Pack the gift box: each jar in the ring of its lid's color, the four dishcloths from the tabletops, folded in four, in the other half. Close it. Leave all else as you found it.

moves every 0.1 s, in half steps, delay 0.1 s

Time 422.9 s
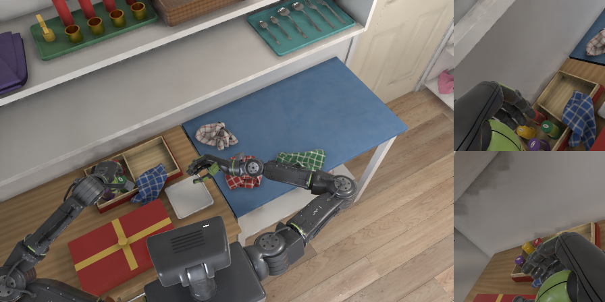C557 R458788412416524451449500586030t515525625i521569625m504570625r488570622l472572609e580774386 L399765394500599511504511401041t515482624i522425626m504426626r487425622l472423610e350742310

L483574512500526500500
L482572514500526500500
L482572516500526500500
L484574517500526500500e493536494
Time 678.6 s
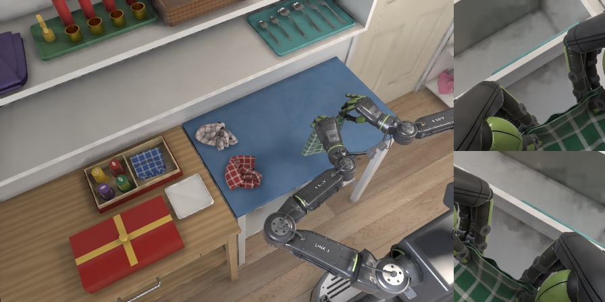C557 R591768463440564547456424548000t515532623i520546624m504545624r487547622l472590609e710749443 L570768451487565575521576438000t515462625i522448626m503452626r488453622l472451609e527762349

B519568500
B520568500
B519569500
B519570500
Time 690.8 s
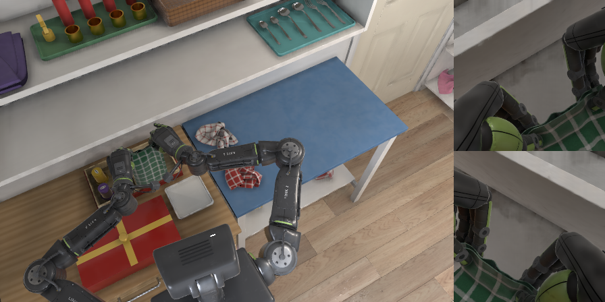C557 R423769437442569543453428552000t515532623i520546624m504545624r487547622l472590609e539749406 L402770425489569572523572435000t516462625i522448626m503452626r488453622l472451609e360763318

R491510529497502497500e483498502 L489512530494502499500
R491512529495502497500e485500503 L489512528495502497500
R490516526495502497500e481504504 L490516526495502497500
R488518524495502497500e481504504 L488520524495502497500
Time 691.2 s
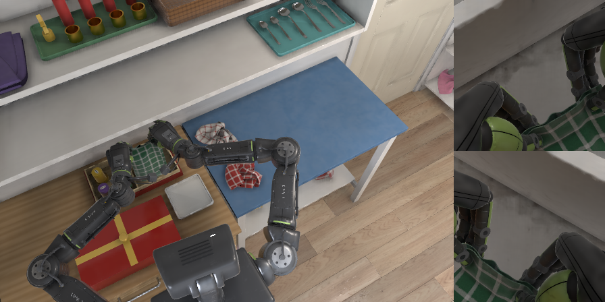C557 R420773445445572541452432556000t515532623i520546624m504545624r487547622l472590609e536748407 L399773433492572568524568431000t516462625i522448626m503452626r488453622l472451609e362762321

R489522520495500497500e481504504 L489520522495500497500
R490524518493500496500 L492524519495500497500
R492528517493500496500 L492528517493500496500
R492526517495500497500 L490528516493500496500
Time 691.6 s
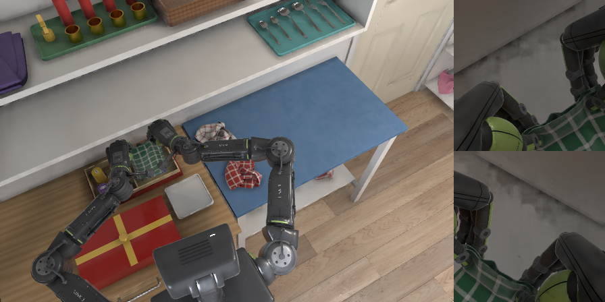C557 R418778450447576537451436559000t515532623i520546624m504545624r487547622l472590609e532749407 L397779437494576565526564428000t516462625i522448626m503452626r488453622l472451609e364763324

R490526518495500497500 L490526518495500497500
R487524520495500497500 L489524520497500497500
R489522522497500497500 L487520522497500497500
R487520522496500499500 L487520522497500497500
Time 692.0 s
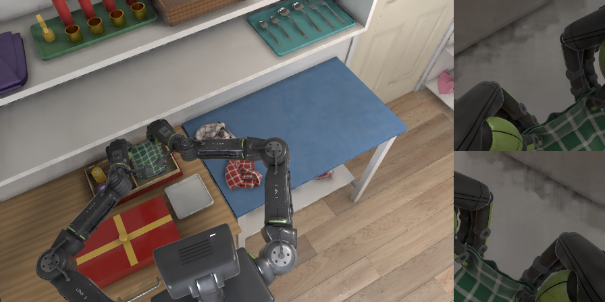C557 R416784453448578535449440561000t515532623i520546624m504545624r487547622l472590609e528751408 L395785441496578562527561425000t516462625i522448626m503452626r488453622l472451609e365765326

R486518524496500499500 L487520522497500497500
R487518522497500497500 L487520522496500499500
R487520522497500497500e469500499 L486518524496500499500
R486520524497500497500 L488518524497500497500
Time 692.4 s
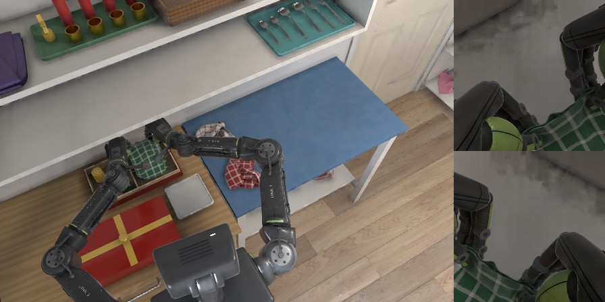C557 R413789459450581532448443563000t515532623i520546624m504545624r487547622l472590609e523752408 L391790447498581559528557423000t516462625i522448626m503452626r488453622l472451609e368767329

R488518524496502499500 L489518522497500497500
R489520522 L489520522
R489522522498500500500 L487522522498498500500
R487520522 L487522522
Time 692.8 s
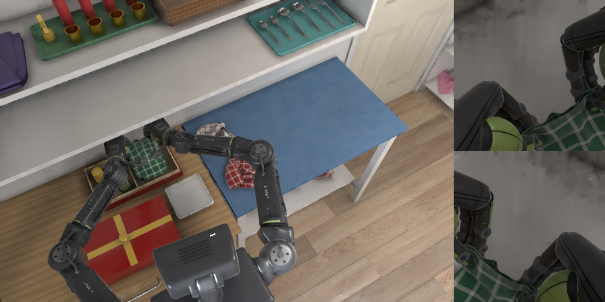C557 R410794465451582530448445565000t515532623i520546624m504545624r487547622l472590609e517753408 L389795453499582557529555422000t516462625i522448626m503452626r488453622l472451609e371768333

R487522522 L487522522498500500500e522504521
R487522520499500498500 L489522520e521502517
R489522520 L489518522
R489520520 L487522520498500500500
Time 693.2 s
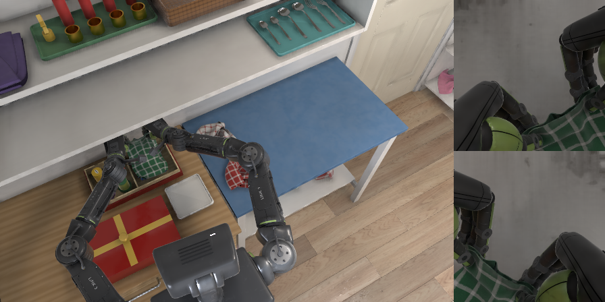C557 R407799470452583528447446565000t515532623i520546624m504545624r487547622l472590609e511756408 L386800458499583556529554421000t516462625i522448626m503452626r488453622l472451609e375769336

R490520518498502500500 L490518516
R492514515 L493514513
R497504505500500500500 L497506505
hold
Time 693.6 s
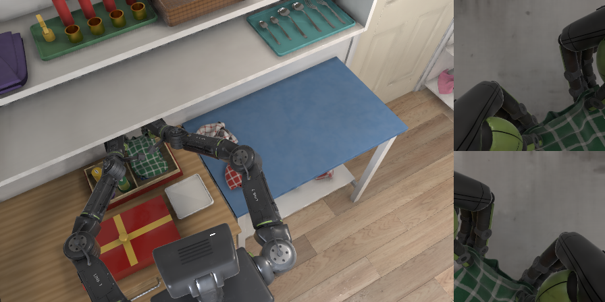C557 R405804474452583528447447566000t515532623i520546624m504545624r487547622l472590609e505758407 L383804462500583555529553420000t516462625i522448626m503452626r488453622l472451609e379771340

hold
hold
hold
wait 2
R501498494
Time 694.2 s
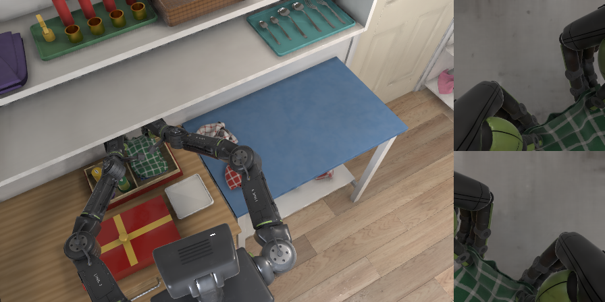C557 R405804474452583528447447566000t515532623i520546624m504545624r487547622l472590609e504758406 L383804462500583555529553420000t516462625i522448626m503452626r488453622l472451609e379771340

L503498495
hold
hold
hold
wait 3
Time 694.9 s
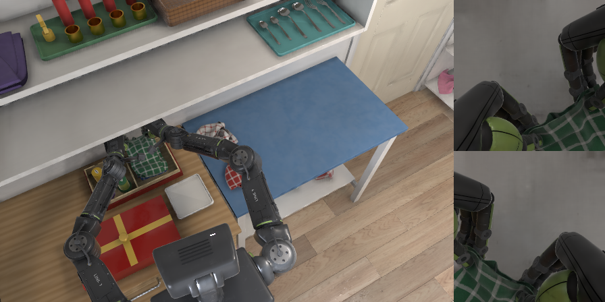C557 R405804474452583528447447566000t515532623i520546624m504545624r487547622l472590609e504758407 L383804462500583555529553420000t516462625i522448626m503452626r488453622l472451609e379771340

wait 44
L500498498
R500500502 L498498501
R496500507502500500500 L496500507
R496500509 L498500510502500500500
R496502509 L498498510
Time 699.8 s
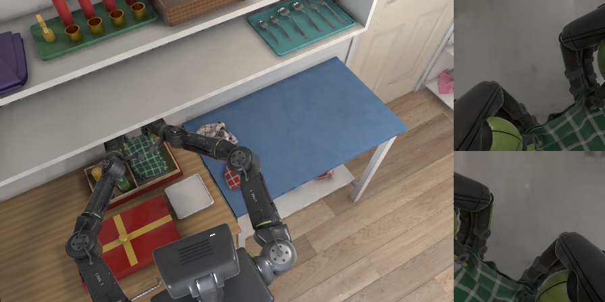C557 R404804475452583528447447566000t515532623i520546624m504545624r487547622l472590609e503758406 L383805463500583555529553420000t516462625i522448626m503452626r488453622l472451609e381771341

R498500510502500500500 L496498509
R497498505 L496498507502500500500
R500500502 L497498503
hold
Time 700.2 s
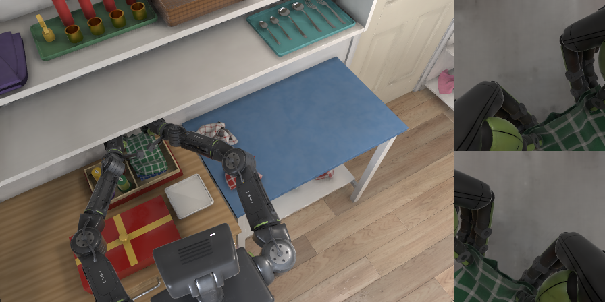C557 R403804478452583529447446565000t515532623i520546624m504545624r487547622l472590609e499759405 L381805466499583556529554421000t516462625i522448626m503452626r488453622l472451609e384771343

hold
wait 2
R503498495
hold
hold
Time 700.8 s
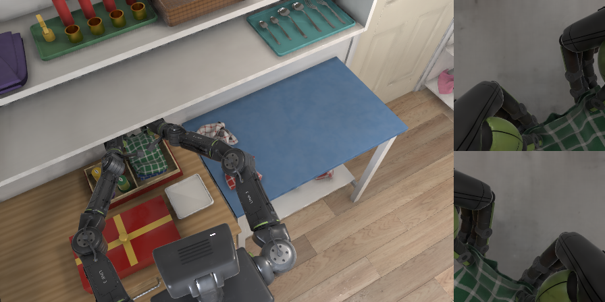C557 R403804478452583529447446565000t515532623i520546624m504545624r487547622l472590609e499759405 L382805466499583556529554421000t516462625i522448626m503452626r488453622l472451609e384771343

hold
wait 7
R504500493 L503500495
R504506493 L503504495
R504510493 L501508494
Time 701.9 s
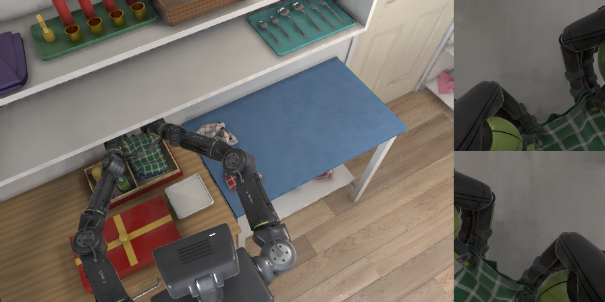C557 R403804478452583529447446565000t515532623i520546624m504545624r487547622l472590609e499759405 L382805466499583556529554421000t516462625i522448626m503452626r488453622l472451609e384771343

R503510495500502500500 L501508494
R503508495498502500500 L501508494498500500500
R504510493 L503508495
R502508492 L503508495499502498500
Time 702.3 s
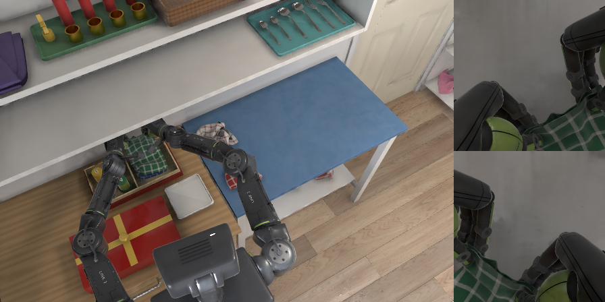C557 R403807477452583529447447566000t515532623i520546624m504545624r487547622l472590609e500761405 L382808466500583556530553421000t516462625i522448626m503452626r488453622l472451609e384773343

R504510493 L504510493
R503508495498502500500 L501508494
R503508495 L501508494
R502508492 L504508493498500500500
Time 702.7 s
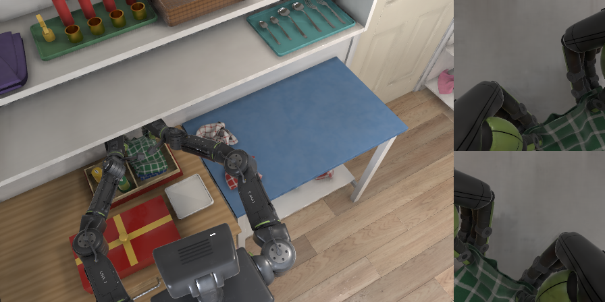C557 R404809477453583528447447567000t515532623i520546624m504545624r487547622l472590609e500763406 L382810465501583555529553420000t516462625i522448626m503452626r488453622l472451609e384774343

R504510493 L504508493
R504510493 L504508493
R504508491498500500500 L504508493500502500500
R504508491 L504508493
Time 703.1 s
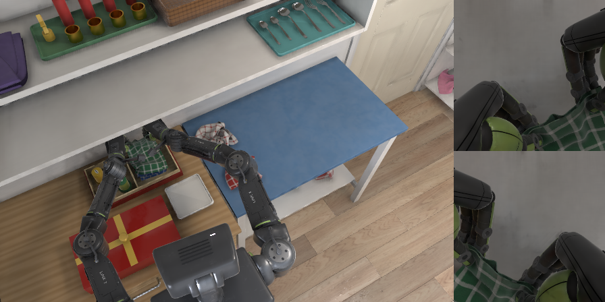C557 R404812476453584528448448567000t515532623i520546624m504545624r487547622l472590609e501765406 L382812465501584554529552420000t516462625i522448626m503452626r488453622l472451609e384775343

R504508491 L502506492
R504510493 L504508491
R506508493500502500500 L504508491
R506508491 L504508491
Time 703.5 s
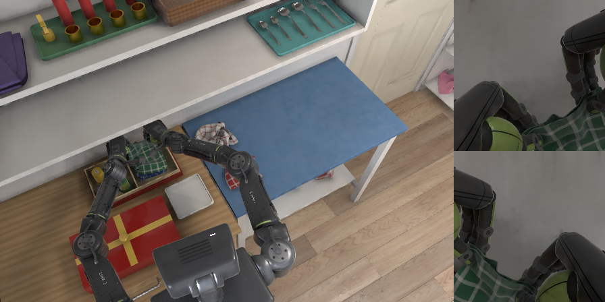C557 R404814475453584527448449568000t515532623i520546624m504545624r487547622l472590609e502767406 L383814464501584554529552419000t516462625i522448626m503452626r488453622l472451609e383776342

R504508491 L502506490
R502508490 L504506491500502500500
R504506491 L504508491
R504506491 L504508491
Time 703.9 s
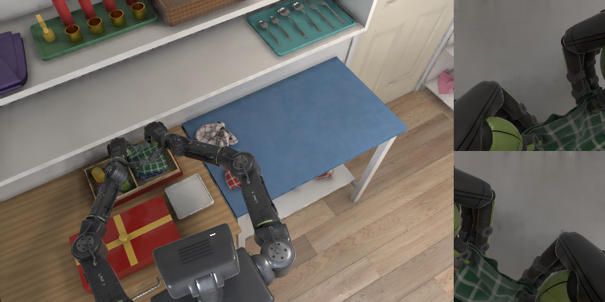C557 R405816474453584528448449568000t515532623i520546624m504545624r487547622l472590609e504769407 L383816463502584554528552419000t516462625i522448626m503452626r488453622l472451609e382778341

R504506491 L504508491
R504508491500502500500 L504506491
R507508489 L504506491
R505506489 L504506491
